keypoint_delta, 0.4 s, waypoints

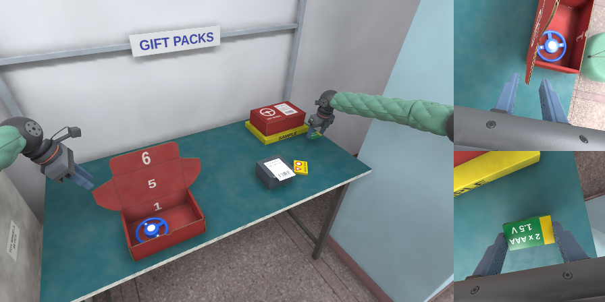R 447 722 1080, -6 98 17, 94 -1 34, 63. L -403 536 548, 39 90 18, 46 -2 -89, 30. Base. Camera 773, 0 61 79, 100 -1 0

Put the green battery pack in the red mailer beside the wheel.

R437441441503500501495502497 L500500499500500501499500501 B500500500
